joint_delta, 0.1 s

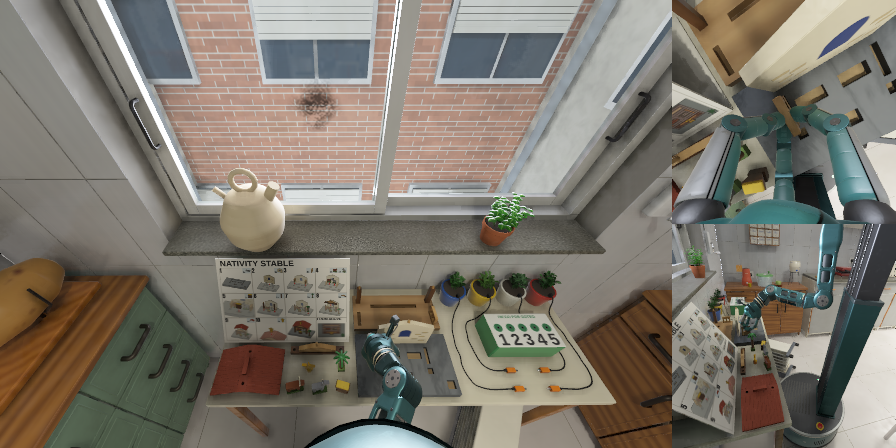R joints 6 -12 109 47 -59 102, 431 44 77, 39 5 -92, -53 -81 -27, 3, tips 0 -7 148, 14 8 153, -6 3 148. Torso joints 723. Base. Head 25 43. Camera 105 35 884, 66 31 -68, 42 -91 0

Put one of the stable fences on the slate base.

R501499483511513482515t500516490i466481473m523487481 B500500500
